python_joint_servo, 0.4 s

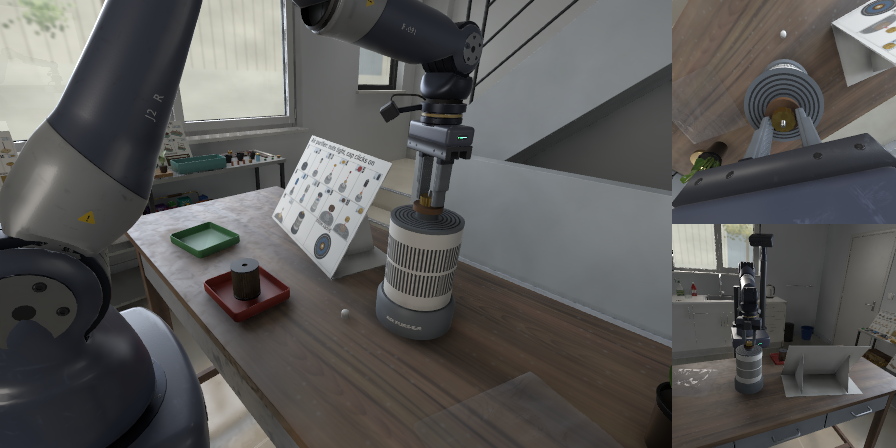R joints 6 38 62 0 80 -165, 584 -54 256, -1 -1 -100, 35 94 -1, 35. Torso joints 570. Base. Camera 104 -372 438, 59 70 -40, 77 -64 3
arm.servo_j([0.101, 0.667, 1.084, -0.008, 1.394, -2.884])
arm.gripper.move(0.035)
torso.move(0.570)
base.move(0.000, 0.000, 0.000)

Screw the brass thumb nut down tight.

arm.servo_j([0.102, 0.666, 1.086, -0.005, 1.393, -2.773])
arm.gripper.move(0.000)
